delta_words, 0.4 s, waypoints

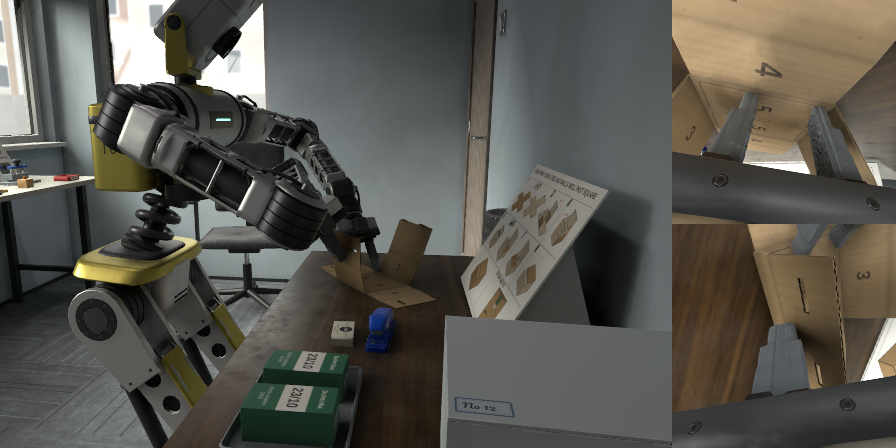R 8 289 1093, 48 84 26, 74 -54 40, 0. L 71 346 1188, 29 80 -52, 88 0 48, 44. Base. Camera 363, 0 20 98, 100 0 0

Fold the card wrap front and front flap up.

R right 24 down 17 away 13 tipleft 1 open 1 L left 1 down 5 away 1 tipaway 1 open 1 B500500500
